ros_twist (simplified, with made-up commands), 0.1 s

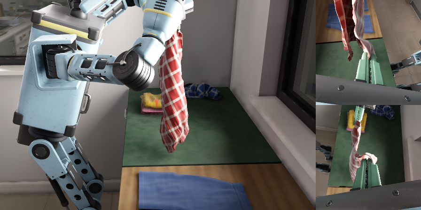R 443 -191 1326, 11 65 -75, 93 21 31, 2. L 412 22 1161, -15 -77 -62, -95 29 -13, 2. Base. Camera 301 -1441 1533, 6 92 -38, 100 -6 0

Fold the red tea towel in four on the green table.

right_twist: {linear: {x: -0.018, y: -0.038, z: -0.035}, angular: {x: -0.03, y: -0.03, z: -0.17}}
right_gripper: {position: 0.000}
left_twist: {linear: {x: 0.014, y: 0.054, z: 0.106}, angular: {x: 0.16, y: -0.19, z: 0.26}}
left_gripper: {position: 0.001}
cmd_vel: {linear: {x: 0.000, y: 0.000}, angular: {z: 0.00}}
